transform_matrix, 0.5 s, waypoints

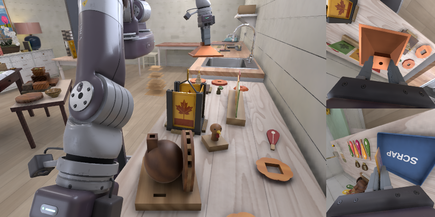R 151 -835 138, -11 -62 -78, 14 77 -63, 8. L 414 79 314, 14 -3 -99, -12 99 -5, 41. Base. Camera 275 -907 406, -8 90 -43, 100 8 -3
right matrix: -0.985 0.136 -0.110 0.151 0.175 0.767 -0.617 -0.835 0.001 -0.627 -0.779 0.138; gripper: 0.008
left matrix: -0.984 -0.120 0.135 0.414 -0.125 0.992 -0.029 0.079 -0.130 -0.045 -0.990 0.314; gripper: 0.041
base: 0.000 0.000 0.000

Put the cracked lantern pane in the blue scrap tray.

right matrix: -0.984 0.140 -0.106 0.152 0.176 0.766 -0.618 -0.833 -0.006 -0.627 -0.779 0.106; gripper: 0.020
left matrix: -0.984 -0.120 0.135 0.414 -0.125 0.992 -0.030 0.080 -0.130 -0.046 -0.990 0.315; gripper: 0.031
